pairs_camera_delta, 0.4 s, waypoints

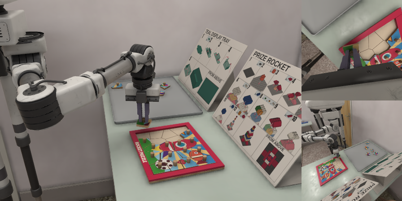R -24 61 990, 2 91 41, 99 3 -11, 11. Base. Camera 526, -2 -91 -41

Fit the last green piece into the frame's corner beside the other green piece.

position x=+0 y=+17 z=-16 rotation rx=-0.4 ry=-18.5 rz=-8.4 grip=-11 | base forward=+0 left=+0 turn_left=+0.0
